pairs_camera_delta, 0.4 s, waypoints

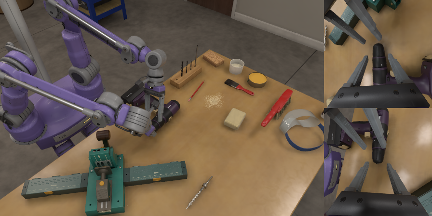R -56 86 970, 8 21 98, 77 61 -19, 54. L -35 34 1010, -5 93 37, -76 -28 59, 60. Camera 847, -5 -67 -74

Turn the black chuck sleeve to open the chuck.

R: position x=+4 y=+10 z=+45 rotation rx=+0.0 ry=+0.2 rz=+0.2 grip=-5 | L: position x=-3 y=+45 z=+17 grip=-7
